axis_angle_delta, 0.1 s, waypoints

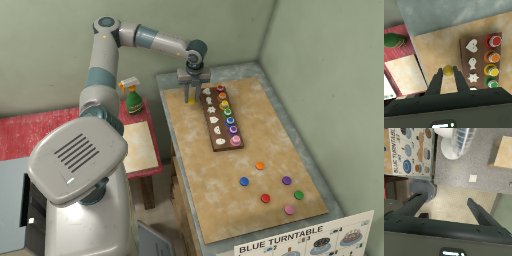R 343 -493 1341, 0 0 -100, 0 -100 0, 128. L 431 512 932, -1 0 -100, 100 -7 -1, 34. Base. Camera 167 -302 1888, 19 56 -81, 97 -24 6

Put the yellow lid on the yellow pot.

right position: 0.0 0.0 0.0; rotation: 0.99 0.02 -0.13 0.1
left position: 9.7 -2.7 1.4; rotation: 0.32 -0.72 0.61 0.5; gripper: 2.9
base: 0.0 0.0 0.0
